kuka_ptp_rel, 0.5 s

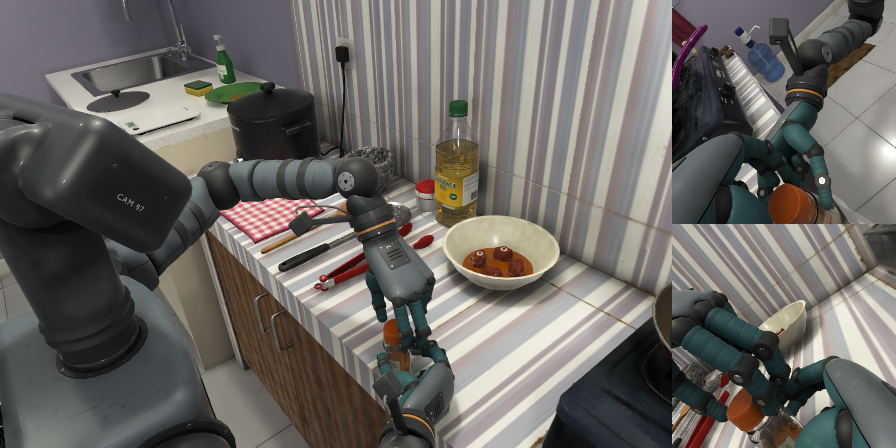R joints -6 26 -17 136 33 -41 75, 398 -11 56, 22 94 -26, 97 -23 0, 36, tips 16 21 124, 25 71 125, 7 71 125, -10 43 56, -22 42 51. L joints 95 33 -83 97 116 -68 -34, 396 -3 102, 0 1 -100, 12 99 1, 52, tips 15 -13 124, 24 -80 125, 5 -80 125, -10 -41 60, -22 -40 54. Torso joints 571. Camera 69 -412 612, 44 73 -53, 81 -57 -10

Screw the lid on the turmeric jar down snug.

R: PTP_REL {A1 -0.04, A2 0.02, A3 -0.06, A4 -0.19, A5 0.04, A6 0.21, A7 -0.10}
R: GRIP(21.0)
L: PTP_REL {A1 11.95, A2 3.22, A3 -11.10, A4 19.65, A5 -30.46, A6 8.29, A7 68.14}
L: GRIP(48.7)
L: SET_thumb({thumb_x -0.3, thumb_y -1.2, thumb_z 0.0})
L: SET_ring({ring_x 0.4, ring_y 0.3, ring_z 4.5})
L: SET_little({little_x 1.3, little_y 0.1, little_z 4.5})
SET_torso({t1 0.8})
